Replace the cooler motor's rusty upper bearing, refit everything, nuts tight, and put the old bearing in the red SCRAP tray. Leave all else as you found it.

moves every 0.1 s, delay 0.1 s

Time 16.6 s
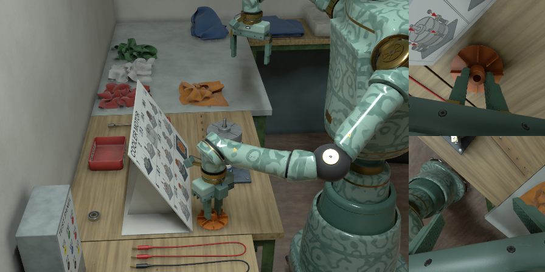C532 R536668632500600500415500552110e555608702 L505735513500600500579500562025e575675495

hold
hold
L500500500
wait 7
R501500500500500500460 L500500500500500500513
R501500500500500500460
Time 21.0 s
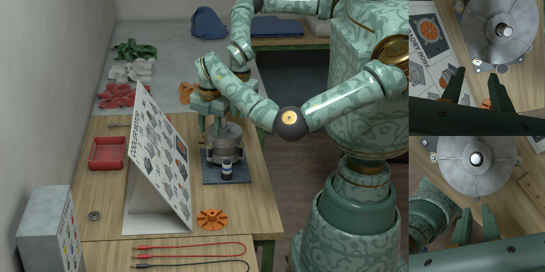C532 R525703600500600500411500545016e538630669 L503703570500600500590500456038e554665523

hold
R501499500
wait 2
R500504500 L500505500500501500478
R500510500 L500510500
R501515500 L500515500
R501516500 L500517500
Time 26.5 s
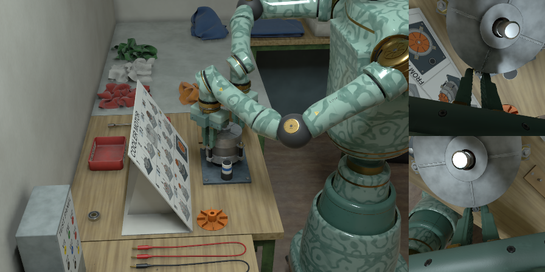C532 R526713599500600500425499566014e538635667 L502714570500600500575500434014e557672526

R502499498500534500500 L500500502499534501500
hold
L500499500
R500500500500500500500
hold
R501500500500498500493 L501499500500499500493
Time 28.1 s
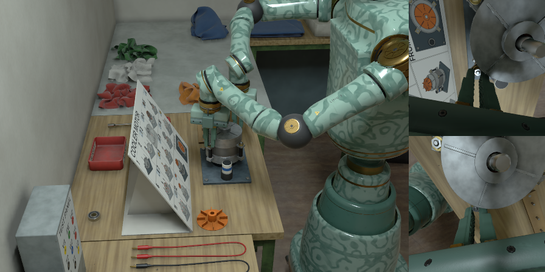C532 R525713600500600500402500520009e538639669 L503713570500600500598500480009e557672525

hold
R500499500500501500505 L500499500500502500505
R501499500500508500500 L500499500500509500500
R502499500500519500500 L500500500500518500500
R503500499501536500500 L499500501500535500500
R503500498501550500500 L498499502499551500500
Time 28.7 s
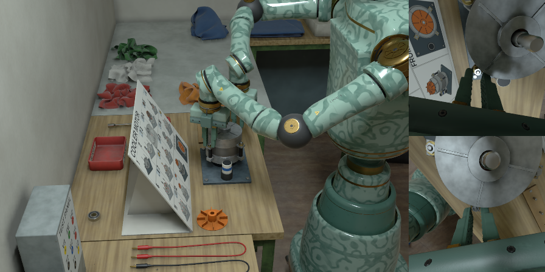C532 R525713600500600500406500534014e538638669 L503713570500600500594500466014e557672525

R503499497500556500500 L498499502499557501500
R503500498500554499500 L499499503500554501500e501504506
R502500499500534499500 L500500502500534500500
R500499500500512500500
hold
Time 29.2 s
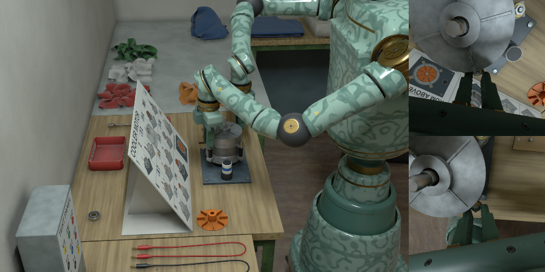C532 R526713599500600500467500594014e538632666 L502714571500600500533500406014e558673528

L500499500500500501500
hold
R501500500
R501500500500498500493 L501499500500498500493
R501500500500491500500 L501499500500491500500
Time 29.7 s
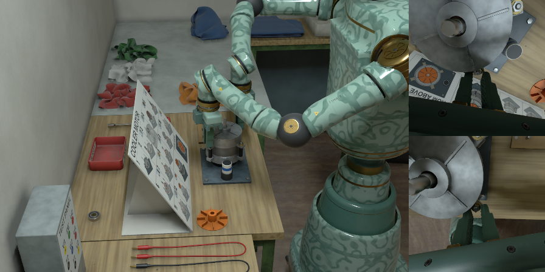C532 R526713599500600500469500595014e538632666 L502713571500600500532500405014e558673527

R500499500500481500500 L501499499500482500500
R499499501500464500500 L502499498500465499500
R498499502499449501500 L502499498501449499497
R498499501499443501497 L503499498501443500500
R497499501499446501500 L503499499501446500500
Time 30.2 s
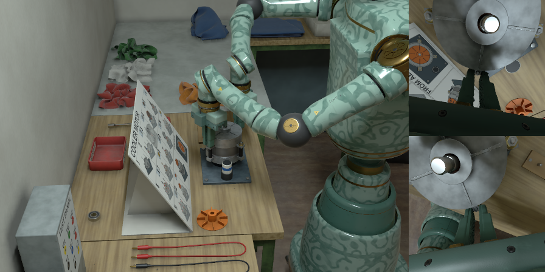C532 R526713600500600500425500566009e538636668 L502713570500600500575500434009e557672526

R498499500500467500500 L502499499500466500500
R500499500500489500500 L501499500
hold
hold
R501499499500508500505 L500500500500509500505e501503503
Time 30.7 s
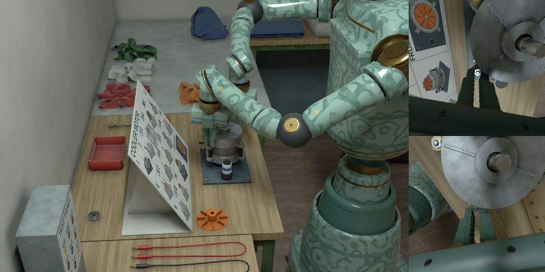C532 R525713600500600500402500520009e538639669 L503713570500600500598500480009e557671524

R501499499500519500500 L499499500500519500500
R502499498500536500500 L499500501500536500500
R504500498500551500500 L498500501499551500500
R503499498501557500500 L498500502499557501500
R503499498501554499500 L499499503500554501500e501504506
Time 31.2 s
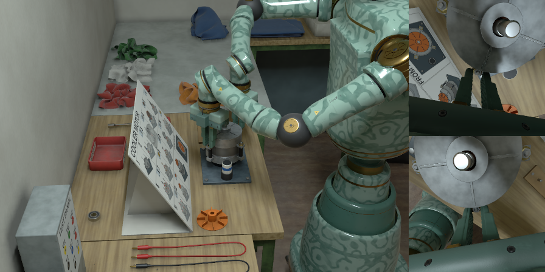C532 R526713599500600500425500566014e538636668 L502714570500600500575499434014e557672526

R502500499500534499500 L500499502500533500500
R501500500500512500500 L500499500500511500500
R500499500
hold
R500499500500498500493 L501500500500499500493
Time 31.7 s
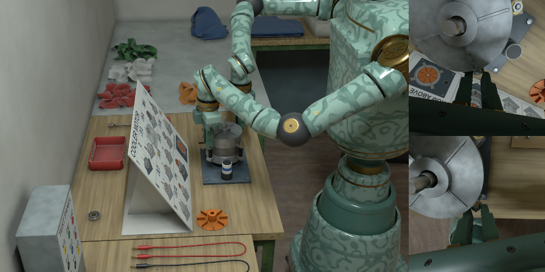C532 R526713599500600500469500595014e538632666 L502713571500600500532500405014e557672528

R500500500500491500500 L501500500500492500500
R500500501499481500500 L501500499500481500500
R500500501499464500500 L502500498500464500500
R499500502499449501500 L503500498500450500497
R498500502499443501497 L503500498501443500500
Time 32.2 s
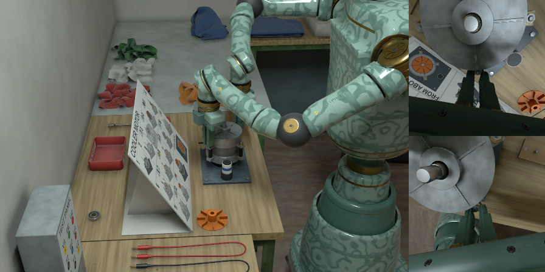C532 R526713599500600500449500586009e538634667 L502713571500600500552500414009e557672527

R498500501500446501500 L503500499501446500500
R499500501500467500500 L502500499500466499500e501501499
R500500500500489500500 L501500500
L501500500500498500500
hold
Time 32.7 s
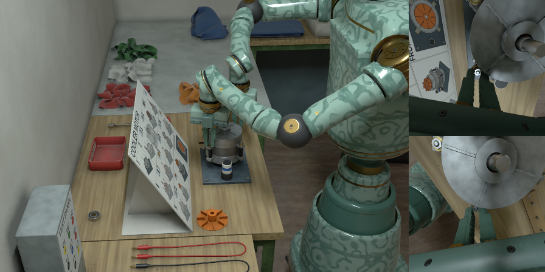C532 R525713600500600500402500520009e538639669 L503713570500600500598500480009e557672525

hold
R501500500500509500505 L500500500500509500505
R501500500500520500500 L499500501500520500500
R502499499500536499500 L499500501500536500500
R503499498500551499500 L498499501499551501500
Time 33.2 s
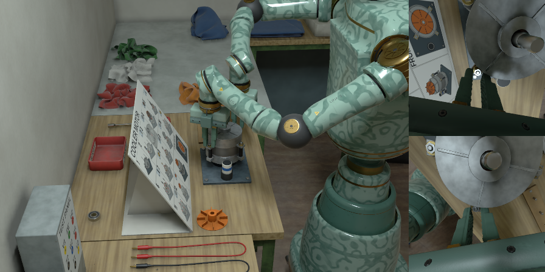C532 R525713600500600500406500534014e538638669 L503714570500600500594500467014e557672525

R503499497501556500500 L498499502499557501500
R503500498501553499500 L499499503499554500500
R502500499500534499500 L499499502500533500500
R501499500500512500500 L500499501500511500500
hold
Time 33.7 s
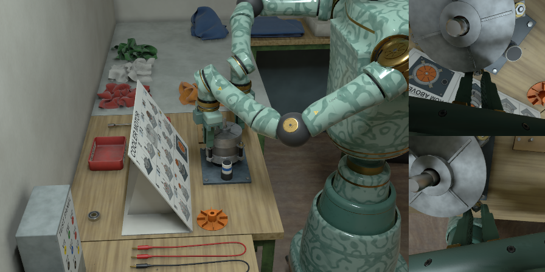C532 R526713599500600500467500595014e538632666 L502713571500600500533500406014e557672527

L501499499500500501500
hold
R500500500 L500500500500500500500
hold
hold
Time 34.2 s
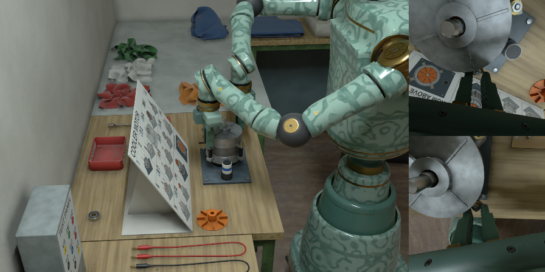C532 R526713599500600500469500595014e538632666 L502713571500600500532500405014e557672527

R500499500500492500493 L501499499500492500493e501502502
R500499501500480500500 L501499499500480500500
R499499501499464501500 L502500498500464500500
R498499502499450501500 L503500498501449500500
R498499502499443501497 L503500498501443500497
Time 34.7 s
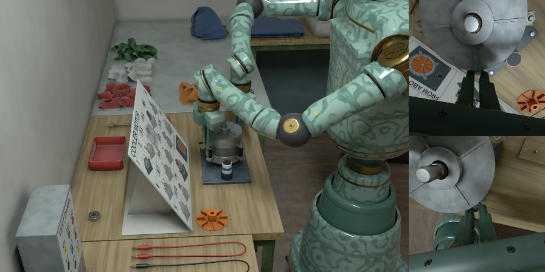C532 R526713599500600500441500581009e538634667 L502713571500600500559500419009e557672527

R497499501500446501500 L504500499501446500500
R498499500500466500500 L503500499501466500500
hold
R500499500 L501500500500499499500
hold
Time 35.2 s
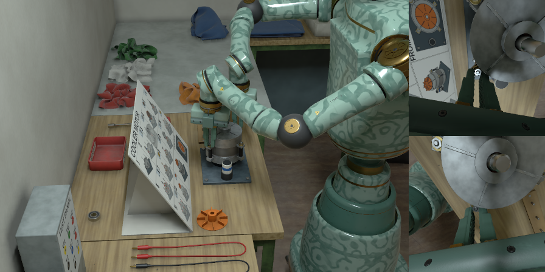C532 R525713600501600500402500520009e538639669 L503713570499600500598501480009e557671524

hold
R501499500500508500505 L500500500500509500505
R501499499500519500500 L500500501500520500500
R502499499500536500500 L499500501499536500500e501504506
R504500499500551500500 L498499501499550501500
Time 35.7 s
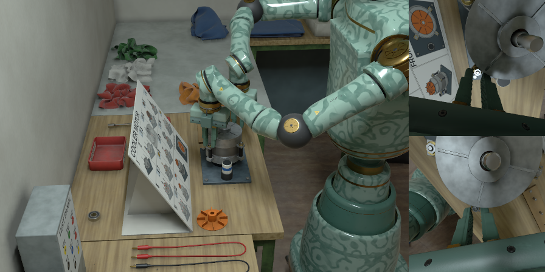C532 R525713600500600500406500534014e538638668 L503713570500600500594500466014e557671525

R504500498501557500500 L498499502499557501500
R503500497501554499500 L498499503499554500500
R501499498500534499500 L499499502500533500500
L500499500500511501500
hold
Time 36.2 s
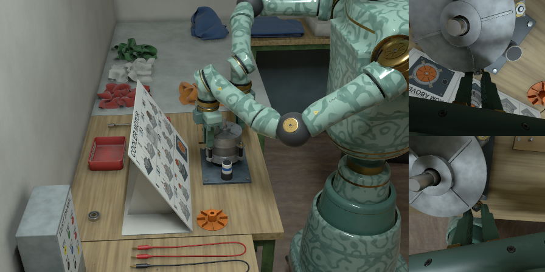C532 R526713599500600500465500594014e538632666 L502713571500600500536500407014e557672527

L501500500500500500500
R501500500
R501500500500499500493 L500499500500498500493
R500500501500492501500 L500499500500491500500
R500499501500481501500 L501499499500481500500
